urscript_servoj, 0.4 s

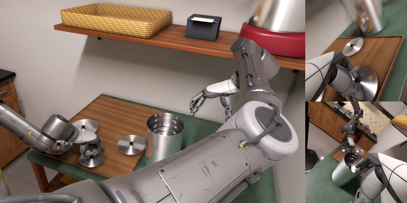R joints 80 22 -49 49 104 -93 -75, 728 -25 299, 0 -1 -100, -45 89 0, 104, tips 9 -10 133, 25 113 135, 6 113 135, -12 113 131. L joints 5 67 -60 123 -6 -53 82, 429 320 19, 0 0 -100, -100 4 0, 5, tips 17 -33 123, 19 -62 124, 7 -47 80, -11 -43 71. Torso joints 891. Base. Camera 153 -344 733, 58 62 -52, 75 -66 5
servoj([1.3922, 0.3756, -0.8564, 0.8486, 1.8215, -1.6152, -1.3048]) # right
rq_move(0) # right
set_thumb([0.009, -0.010, 0.133]) # right
set_index([0.025, 0.113, 0.135]) # right
set_middle([0.006, 0.113, 0.135]) # right
set_ring([-0.012, 0.113, 0.131]) # right
servoj([0.0902, 1.1607, -1.0499, 2.1496, -0.0984, -0.9166, 1.4229]) # left
rq_move(242) # left
set_thumb([0.017, -0.033, 0.123]) # left
set_index([0.019, -0.062, 0.124]) # left
set_middle([0.007, -0.047, 0.080]) # left
set_ring([-0.011, -0.043, 0.071]) # left
set_torso([0.891])
set_base([0.000, 0.000, 0.0000])

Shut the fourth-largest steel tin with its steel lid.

servoj([1.3931, 0.3748, -0.8562, 0.8461, 1.8217, -1.6161, -1.3058]) # right
rq_move(1) # right
set_index([0.025, 0.112, 0.135]) # right
set_middle([0.007, 0.114, 0.135]) # right
set_ring([-0.012, 0.114, 0.131]) # right
servoj([0.0905, 1.1577, -1.0531, 2.1458, -0.0971, -0.9168, 1.4211]) # left
rq_move(255) # left
set_thumb([0.019, -0.049, 0.118]) # left
set_index([0.021, -0.049, 0.117]) # left
set_middle([0.007, -0.047, 0.075]) # left
set_ring([-0.011, -0.043, 0.067]) # left
set_base([0.000, 0.000, 0.0004])
